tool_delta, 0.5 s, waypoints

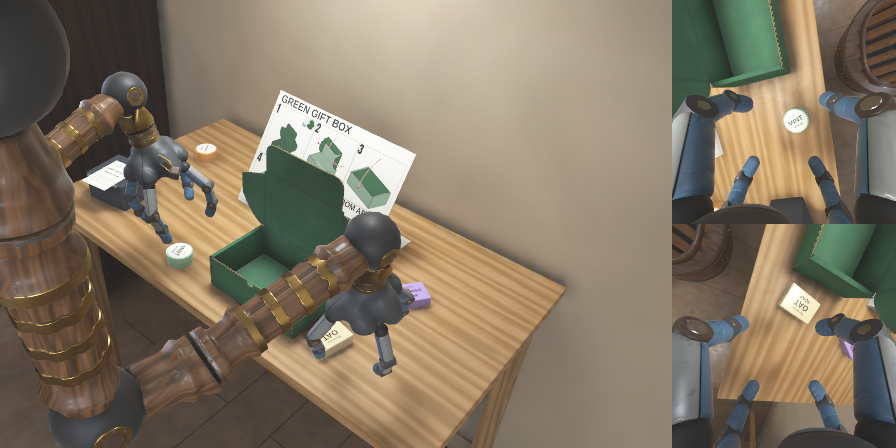R 97 816 781, 3 96 28, 88 -16 45, 130, tips 0 -78 179, 71 0 179, 0 71 179, -71 0 179. L -285 808 1098, 28 96 0, -12 4 -99, 129, tips 0 78 179, 70 0 179, 0 -70 179, -71 0 179. Base. Camera 943, 4 60 80, 100 -7 0

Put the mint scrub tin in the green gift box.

R598493538508469476504t500502500i505500500m500505500r495500500 L488500519519459477505t500498500i506500500m500494500r494500500
